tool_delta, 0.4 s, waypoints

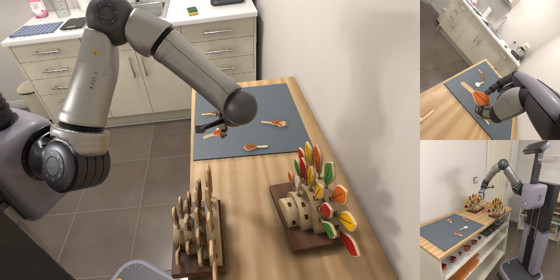R -21 494 587, -12 98 16, -14 -17 97, 14, tips 13 21 104, 14 57 105, 5 38 53, -9 36 47. Base. Camera 712, -7 67 74, 99 11 0

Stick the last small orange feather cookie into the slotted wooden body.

R491347435479443510486t501510498i501490498m500500500r500500500 B500500500
